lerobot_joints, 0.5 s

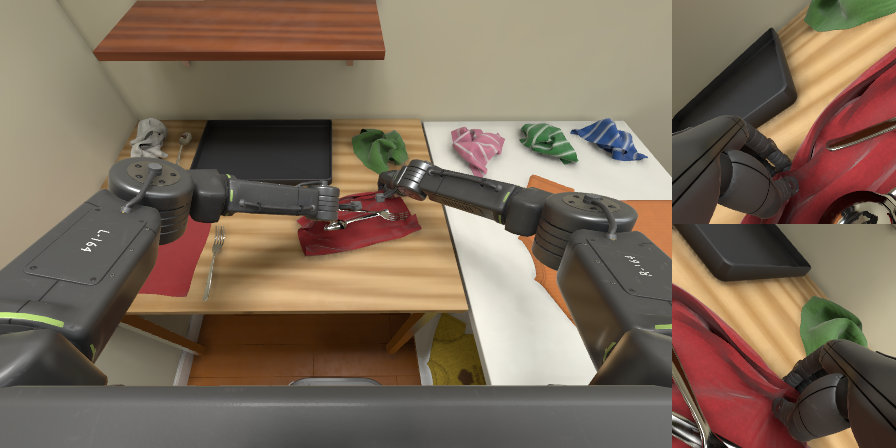R joints 62 28 -94 66 43 -34 48, 625 -137 862, 1 1 -100, 97 26 1, 0, tips 14 42 100, 16 53 105, 3 49 104, -11 47 102, -24 49 91. L joints 71 12 -114 74 34 -62 106, 569 40 863, 1 0 -100, -97 -26 -1, 0, tips 14 -39 101, 17 -50 106, 3 -44 103, -10 -42 102, -23 -43 92. Torso joints 846. Base. Head 0 57. Camera 123 0 1503, 54 0 -84, 0 -100 0
{"right_j1.pos": 61.9, "right_j2.pos": 28.1, "right_j3.pos": -93.9, "right_j4.pos": 65.7, "right_j5.pos": 42.9, "right_j6.pos": -33.8, "right_j7.pos": 48.1, "right_grip.pos": 0, "right_thumb_x.pos": 13.9, "right_thumb_y.pos": 42.5, "right_thumb_z.pos": 99.8, "right_index_x.pos": 16.3, "right_index_y.pos": 52.7, "right_index_z.pos": 104.9, "right_middle_x.pos": 3.5, "right_middle_y.pos": 49.2, "right_middle_z.pos": 103.7, "right_ring_x.pos": -10.7, "right_ring_y.pos": 47.0, "right_ring_z.pos": 102.3, "right_little_x.pos": -23.6, "right_little_y.pos": 48.7, "right_little_z.pos": 91.5, "left_j1.pos": 70.9, "left_j2.pos": 11.9, "left_j3.pos": -113.9, "left_j4.pos": 73.9, "left_j5.pos": 34.3, "left_j6.pos": -62.4, "left_j7.pos": 106.4, "left_grip.pos": 0, "left_thumb_x.pos": 14.1, "left_thumb_y.pos": -39.5, "left_thumb_z.pos": 101.3, "left_index_x.pos": 17.2, "left_index_y.pos": -50.2, "left_index_z.pos": 106.0, "left_middle_x.pos": 2.6, "left_middle_y.pos": -44.1, "left_middle_z.pos": 103.0, "left_ring_x.pos": -10.5, "left_ring_y.pos": -41.7, "left_ring_z.pos": 102.2, "left_little_x.pos": -23.2, "left_little_y.pos": -43.4, "left_little_z.pos": 92.0, "t1.pos": 846.2, "forward.pos": 0.0, "left.pos": 0.0, "turn_left.pos": 0.0, "pan.pos": 0.0, "tilt.pos": 57.2}

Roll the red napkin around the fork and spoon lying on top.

{"right_j1.pos": 63.2, "right_j2.pos": 31.2, "right_j3.pos": -93.3, "right_j4.pos": 71.6, "right_j5.pos": 42.9, "right_j6.pos": -37.1, "right_j7.pos": 49.0, "right_grip.pos": 0, "right_thumb_x.pos": 16.9, "right_thumb_y.pos": 63.2, "right_thumb_z.pos": 86.7, "right_index_x.pos": 16.6, "right_index_y.pos": 32.5, "right_index_z.pos": 96.8, "right_middle_x.pos": 3.8, "right_middle_y.pos": 42.8, "right_middle_z.pos": 100.8, "right_ring_x.pos": -10.7, "right_ring_y.pos": 46.9, "right_ring_z.pos": 102.3, "right_little_x.pos": -23.5, "right_little_y.pos": 49.4, "right_little_z.pos": 91.5, "left_j1.pos": 72.7, "left_j2.pos": 13.9, "left_j3.pos": -113.0, "left_j4.pos": 79.3, "left_j5.pos": 34.6, "left_j6.pos": -65.4, "left_j7.pos": 107.3, "left_grip.pos": 0, "left_thumb_x.pos": 17.4, "left_thumb_y.pos": -64.4, "left_thumb_z.pos": 85.3, "left_index_x.pos": 16.5, "left_index_y.pos": -27.2, "left_index_z.pos": 95.0, "left_middle_x.pos": 3.5, "left_middle_y.pos": -38.5, "left_middle_z.pos": 100.2, "left_ring_x.pos": -10.5, "left_ring_y.pos": -42.2, "left_ring_z.pos": 102.2, "left_little_x.pos": -22.9, "left_little_y.pos": -43.8, "left_little_z.pos": 92.0, "t1.pos": 846.1, "forward.pos": -0.1, "left.pos": 0.0, "turn_left.pos": 0.0, "pan.pos": -0.1, "tilt.pos": 57.2}
